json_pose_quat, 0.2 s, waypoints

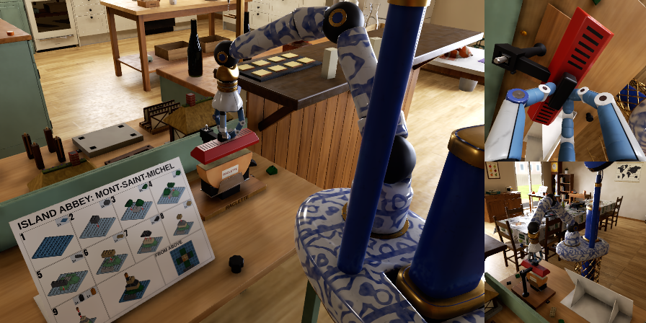R 496 243 1024, 1 -1 -100, -93 -38 0, 17, tips 0 -25 147, 8 9 143, -7 10 143. Base. Camera -546 583 1573, 81 -30 -51, -34 -94 2
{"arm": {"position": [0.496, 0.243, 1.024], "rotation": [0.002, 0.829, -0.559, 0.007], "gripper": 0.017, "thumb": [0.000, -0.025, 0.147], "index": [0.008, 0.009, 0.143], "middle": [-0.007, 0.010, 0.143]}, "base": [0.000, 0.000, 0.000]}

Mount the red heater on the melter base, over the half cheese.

{"arm": {"position": [0.496, 0.243, 1.025], "rotation": [0.001, 0.829, -0.559, 0.008], "gripper": 0.019, "thumb": [0.000, -0.027, 0.147], "index": [0.011, 0.009, 0.143], "middle": [-0.010, 0.009, 0.143]}}
